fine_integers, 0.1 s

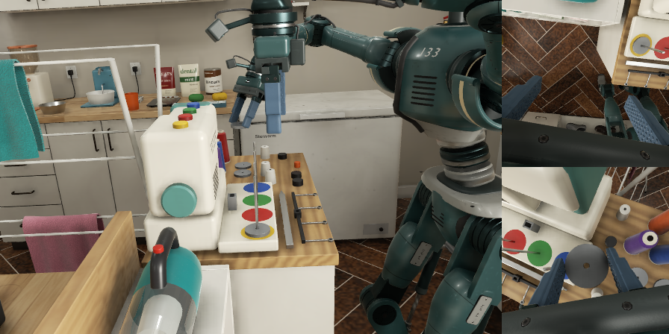R 513 -201 204, 44 23 -87, 46 -89 0, 55. L 501 306 328, 0 0 -100, -25 -97 0, 110. Base. Camera 618 960 480, -10 -94 -33, -99 13 -5
51305,-20135,20384,-28414,-6838,-7590,5477,50110,30597,32817,-31135,4024,37,11000,0,0,0

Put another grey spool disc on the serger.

51343,-14867,20884,-28921,-5508,-7726,4951,50159,30596,32792,-31139,4024,34,11000,-11,-6,0
